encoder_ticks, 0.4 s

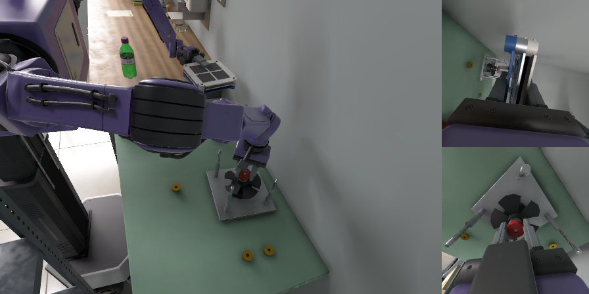R joints 107 35 45 84 -51 -68 -4, 559 -242 102, 0 0 -100, 86 -50 0, 34. L joints 114 47 11 98 -133 78 -93, 529 210 203, 44 -90 0, 0 0 100, 36. Torso joints 815. Base. Camera 287 -655 696, 27 64 -71, 96 -27 13
3261,2450,2559,3006,1466,1278,2005,34,3351,2579,2177,3160,535,2934,993,36,815,0,0,2048

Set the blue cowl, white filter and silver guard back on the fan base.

3332,2385,2430,3015,1554,1373,2585,24,3351,2581,2177,3162,534,2936,991,0,815,0,0,2048
